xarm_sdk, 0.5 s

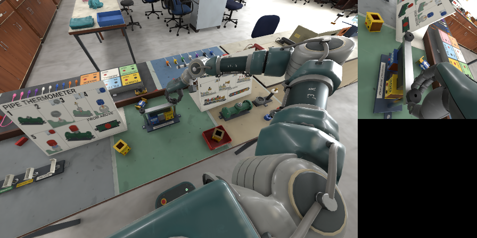R 520 -186 167, 0 0 -100, 51 86 0, 21, tips 15 29 124, 24 66 126, 6 64 125, -10 43 56, -22 42 51. Base. Head -24 57. Camera 118 -33 652, 49 -22 -84, -41 -91 0
arm.set_servo_cartesian([519.6, -185.6, 167.0, -180.0, -0.2, 149.3])
arm.set_gripper_position(190)
arm.move_thumb(15.2, 28.7, 124.0)
arm.move_index(23.9, 66.2, 125.6)
arm.move_middle(5.6, 64.1, 125.0)
arm.move_ring(-9.9, 42.9, 56.1)
arm.move_little(-22.0, 42.3, 50.7)
base.move(0.0, 0.0, 0.0)
head.move(-24.1, 57.3)

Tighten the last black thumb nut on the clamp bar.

arm.set_servo_cartesian([517.5, -185.7, 166.9, -179.9, 0.1, 186.6])
arm.set_gripper_position(272)
arm.move_thumb(15.0, 23.4, 124.0)
arm.move_index(24.1, 71.4, 125.4)
arm.move_middle(5.9, 70.6, 124.8)
arm.move_ring(-9.9, 42.1, 57.6)
arm.move_little(-21.4, 41.5, 51.5)
base.move(0.1, 0.1, 0.0)
